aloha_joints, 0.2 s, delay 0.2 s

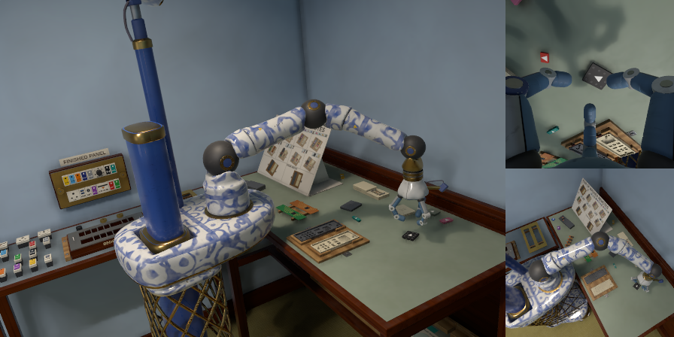R joints 7 74 -55 68 60 66 104, 551 -326 56, 1 0 -100, -98 -22 -1, 49, tips 0 -34 136, 28 16 133, -28 16 134. Torso joints 584. Base. Camera -507 -1152 760, 48 81 -34, 83 -54 -13
[0.123, 1.284, -0.960, 1.179, 1.039, 1.157, 1.819, 0.35, 0.000, -0.034, 0.136, 0.028, 0.016, 0.133, -0.028, 0.016, 0.134, 0.584, 0.000, 0.000, 0.000]

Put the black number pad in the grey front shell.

[0.129, 1.331, -0.934, 1.173, 1.057, 1.107, 1.826, 0.35, 0.000, -0.033, 0.134, 0.029, 0.017, 0.134, -0.029, 0.016, 0.134, 0.584, 0.000, 0.000, 0.000]
